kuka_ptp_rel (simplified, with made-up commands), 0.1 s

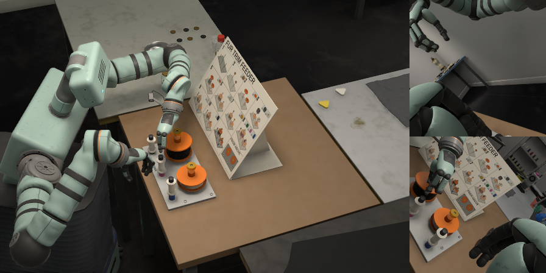R joints 92 99 -15 122 149 -100 47, 452 -222 232, 2 3 -100, 70 71 3, 32, tips 13 17 105, 18 61 105, 3 61 105. L joints 98 62 -47 121 126 -63 10, 463 -3 116, -6 -29 -95, -3 96 -29, 0, tips 18 -37 68, 15 -40 104, 5 -37 62. Torso joints 43. Base. Camera 821 -1313 1428, -12 72 -68, 99 17 0

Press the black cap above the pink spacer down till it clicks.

R: GRIP(31.9)
L: PTP_REL {A1 -0.11, A2 -0.11, A3 -0.09, A4 -0.01, A5 -0.22, A6 0.09, A7 -0.03}
